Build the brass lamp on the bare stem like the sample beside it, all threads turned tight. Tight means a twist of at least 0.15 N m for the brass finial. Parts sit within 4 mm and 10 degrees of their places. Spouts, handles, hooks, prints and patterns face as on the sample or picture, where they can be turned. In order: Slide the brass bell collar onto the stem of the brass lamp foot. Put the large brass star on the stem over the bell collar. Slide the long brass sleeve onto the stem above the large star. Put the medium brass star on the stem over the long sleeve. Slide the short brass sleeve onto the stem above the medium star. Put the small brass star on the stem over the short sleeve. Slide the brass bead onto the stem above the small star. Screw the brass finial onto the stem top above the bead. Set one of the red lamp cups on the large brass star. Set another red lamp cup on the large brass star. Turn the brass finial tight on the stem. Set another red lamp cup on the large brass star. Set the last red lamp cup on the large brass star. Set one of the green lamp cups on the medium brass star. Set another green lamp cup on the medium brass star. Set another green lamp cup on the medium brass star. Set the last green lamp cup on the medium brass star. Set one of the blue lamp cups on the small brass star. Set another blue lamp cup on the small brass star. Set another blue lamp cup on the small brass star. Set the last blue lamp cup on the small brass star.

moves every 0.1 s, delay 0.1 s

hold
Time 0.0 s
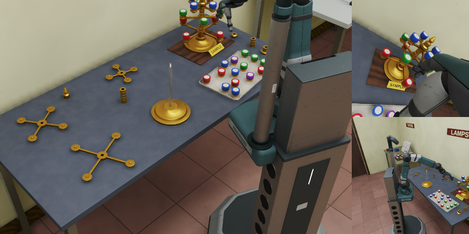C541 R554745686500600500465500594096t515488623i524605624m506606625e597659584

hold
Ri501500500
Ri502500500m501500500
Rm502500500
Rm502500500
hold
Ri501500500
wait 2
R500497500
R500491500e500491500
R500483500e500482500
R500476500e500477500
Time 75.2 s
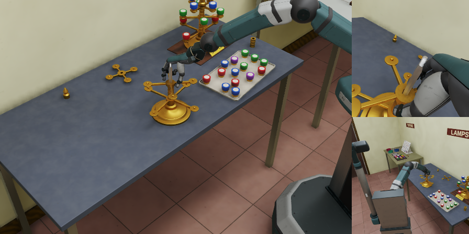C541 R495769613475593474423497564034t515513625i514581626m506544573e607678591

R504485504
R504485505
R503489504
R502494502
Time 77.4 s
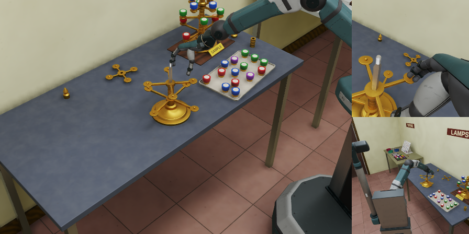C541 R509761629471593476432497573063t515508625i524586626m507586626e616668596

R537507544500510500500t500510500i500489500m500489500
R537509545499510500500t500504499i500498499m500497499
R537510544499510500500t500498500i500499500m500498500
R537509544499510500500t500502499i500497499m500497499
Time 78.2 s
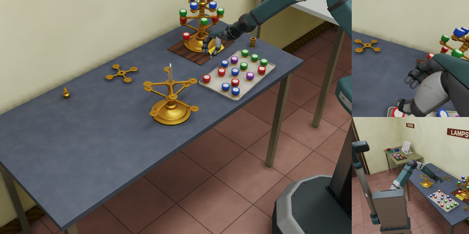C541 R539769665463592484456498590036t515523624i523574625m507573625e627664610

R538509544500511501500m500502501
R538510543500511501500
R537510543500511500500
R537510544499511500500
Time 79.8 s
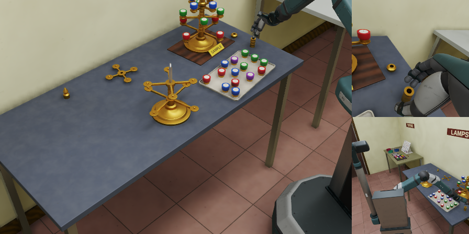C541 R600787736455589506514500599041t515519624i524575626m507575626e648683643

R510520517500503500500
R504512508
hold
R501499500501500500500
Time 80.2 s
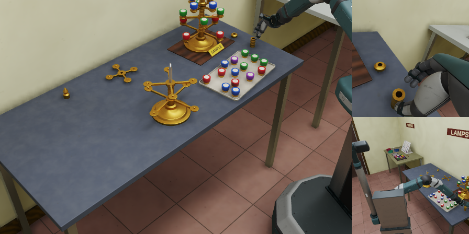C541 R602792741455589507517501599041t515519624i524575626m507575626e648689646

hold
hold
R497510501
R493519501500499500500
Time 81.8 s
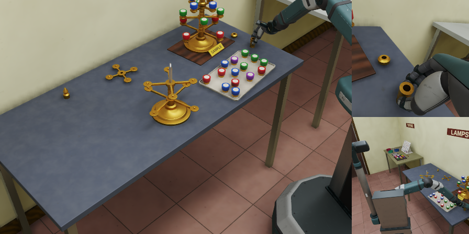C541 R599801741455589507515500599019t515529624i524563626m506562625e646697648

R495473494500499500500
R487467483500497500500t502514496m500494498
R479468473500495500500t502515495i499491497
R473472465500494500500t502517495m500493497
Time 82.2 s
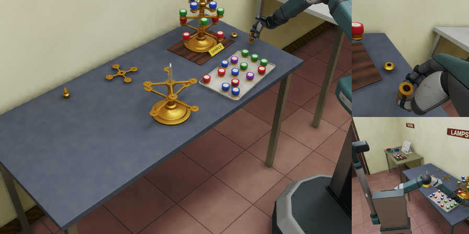C541 R594789735455589505511500599018t515529624i524563626m506562625e645686643

R469476462500493500500t502519494i498489496m500492496
R468478460500492500500
R467479460500492500500i498490497
R467480459499492500500
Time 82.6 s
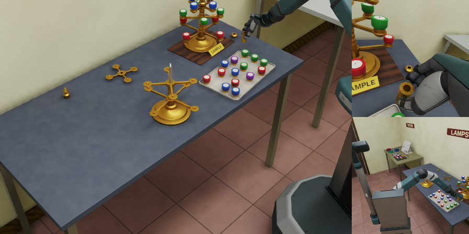C541 R583780721454589502502499600018t515529624i524562625m507562625e642677636

R466480459499492500500
R466480459500491500500
R466480459500491500500
R467481459499491500500
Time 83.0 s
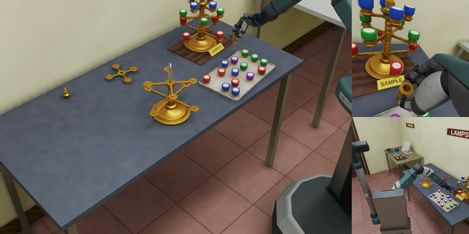C541 R568771702455589495488499599018t515529624i524562626m507562625e638667624

R467481459499491500500
R467480459500491500500
R467480459500491500500
R466480459500491500500
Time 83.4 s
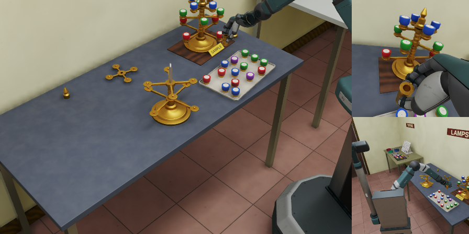C541 R554763685456589489476499597018t515529624i524562626m507562625e635662615

R466481459499491500500
R467480459499491500500
R467480459500491500500
R467480459500491501500
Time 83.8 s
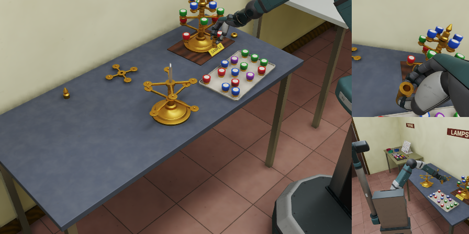C541 R540755668458589484463500593018t515529624i524562626m507562625e633658607

R467480458500491501500
R467480458500491500500
R467480458499491500500
R467480459499492500500
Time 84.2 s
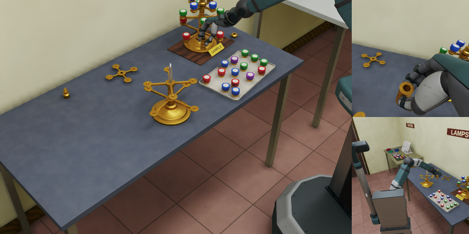C541 R526747651461589478451500587018t515529624i524562626m507562625e630657600

R467480459500492500500
R467481459500492500500
R468481458500492501500
R468481458500492501500
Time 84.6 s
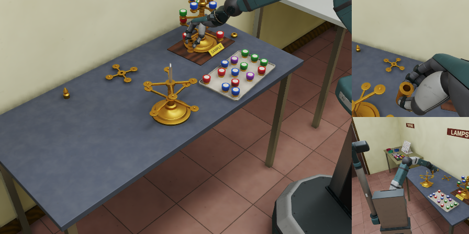C541 R514740636463589474443500582018t515529624i524562626m507562625e627658596

R467482458500492500500
R468485460500492500500t503519494
R470489462500493500500
R478500470500495501500
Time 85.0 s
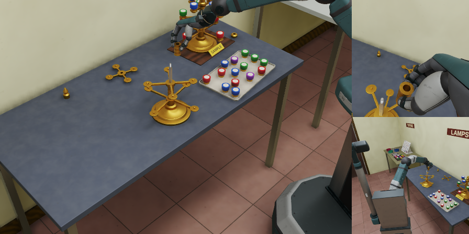C541 R499732617467589470432500574018t515529624i524563626m507562625e620662590

R486508481500497501500
R493508491
hold
hold
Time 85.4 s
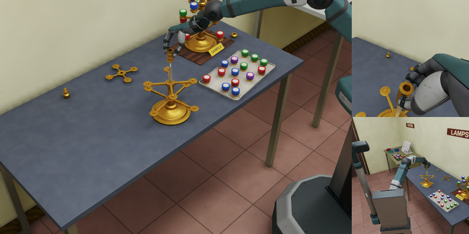C541 R495735612467589468430500572018t515529624i524563626m507562625e617664589

hold
R501505501
R501510502
R500513502
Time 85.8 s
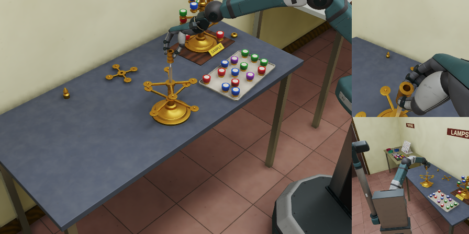C541 R496737613467589469430500572018t515529624i524563626m507562625e617665589

R500513501
R500513500
R501514500
R500520500
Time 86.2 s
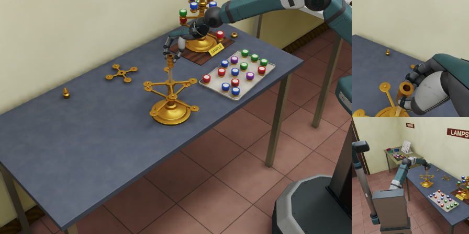C541 R496743613467589469430500572018t515529624i524563626m507562625e615667589

R500526500
R500533500
R500535500
R500528500
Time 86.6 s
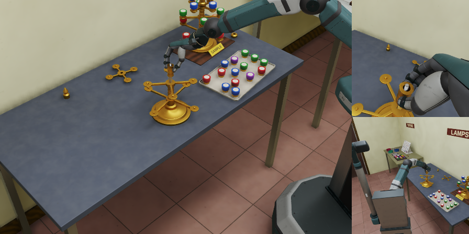C541 R496754613467589469430500572018t515529624i524563626m507562625e613670590

R501518500
R501508500
hold
hold
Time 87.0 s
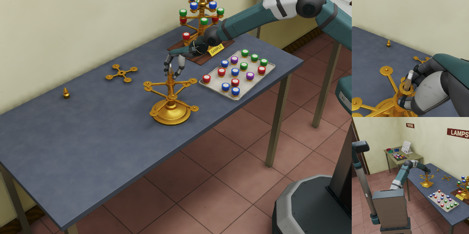C541 R496761613467589469430500572018t515529624i524563626m507562625e610673591

Rt502510498i499494499m499496499
Rt499500500i500499500m500500501
Rt500498500i500502500m500502500
R500499500t500496500i500504500m501505500
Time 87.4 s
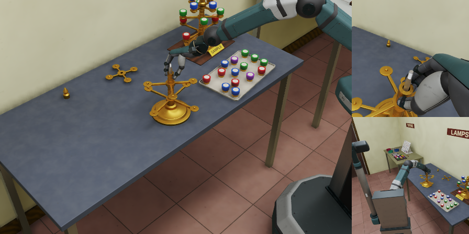C541 R496761613467589469430500572021t515527624i524564626m507563626e610673591

Rt500490500i500512499m500512499
R501498501t500490500i499512499
R505488505500501500500t500494500i499508500
R510477509500502500500i500502500
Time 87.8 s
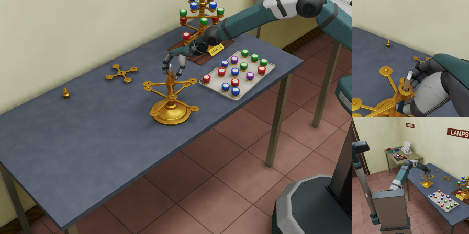C541 R496759614467589469431500572041t515518624i524575625m507574625e611672591

R518470512500503500500
R525468514500504500500t500501500i500499500
R532467516500504500500
R538467517500505500500
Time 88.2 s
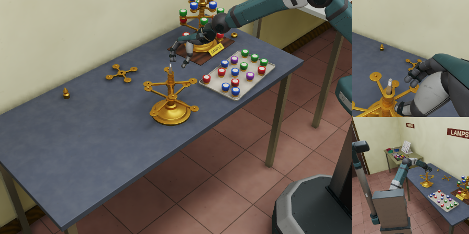C541 R504747619465589470434499575041t515519624i524575626m507575625e618664591

R541467517499506500500
R541469517499506500500
R535474515500505500500
R527481511500503500500
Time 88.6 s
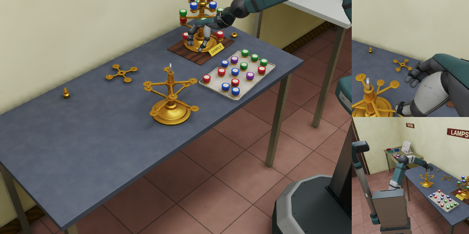C541 R521734625462588472440499580041t515519624i524575626m507575625e633652590

R515490507
hold
R500500501
R499500500500500500500
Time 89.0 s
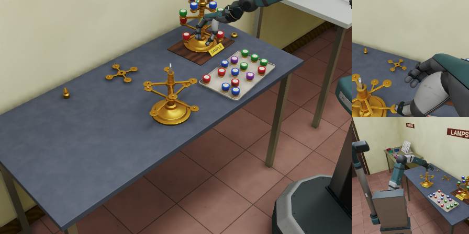C541 R527730628461588473442499582041t515519624i524575626m507575625e640648589

R500500500
Rt500496501i500505501m499496498
Rt500487502i497515502m498481487
Rt500477500i496523500m499473471
Rt500474498i495525497m500474456
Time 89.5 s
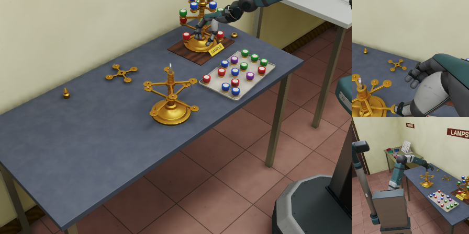C541 R527730628461588474442499582047t515512626i523584627m505563618e640648589

Rt500480497i494517496m501486467
Rm501495482
Rm500498493
Rm500500495
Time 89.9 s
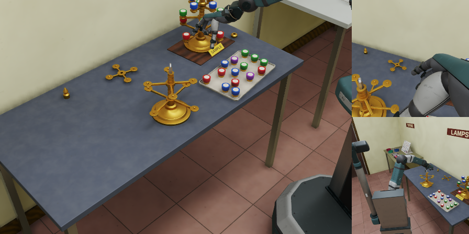C541 R527730628461588474442499582071t515488623i516605624m506543579e640648589

Rm500501496
B505500503
B514500508
B526500514
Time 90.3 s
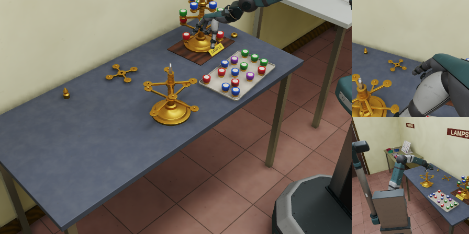C541 R526730627461588473442499581072t515488623i516605624m506544575e637648587

B537501520
B546501526
R499500499 B554501529
B560502532
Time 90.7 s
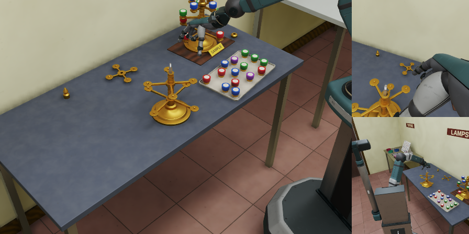C541 R507730609463588471437499577072t515488623i516605624m506544575e620648576

R499500499 B564502536
B567502537
B568502536
B567503537
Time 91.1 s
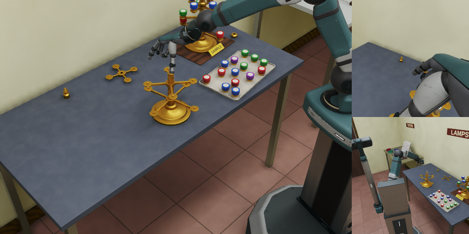C541 R480730579466588467429499570072t515488623i516605624m506544575e594648557

B564502535
B559502531
B551502527
B543501524
